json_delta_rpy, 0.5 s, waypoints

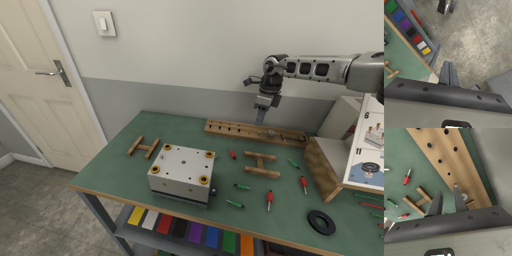R 506 -459 102, 0 0 -100, 57 -82 0, 26. L 334 260 224, 0 0 -100, -19 98 0, 0. Base. Head -21 36. Camera 122 -31 443, 75 -28 -59, -35 -94 0

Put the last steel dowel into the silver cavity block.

{"right": {"position": {"x": 4.9, "y": -25.6, "z": -31.1}, "rotation": {"roll": -0.3, "pitch": -0.2, "yaw": -8.5}}, "left": {"position": {"x": -0.3, "y": 0.8, "z": 0.1}, "rotation": {"roll": -0.1, "pitch": -0.2, "yaw": -0.1}, "grip": 0.05}, "base": {"forward": 0.0, "left": -0.1, "turn_left": 0.0}}
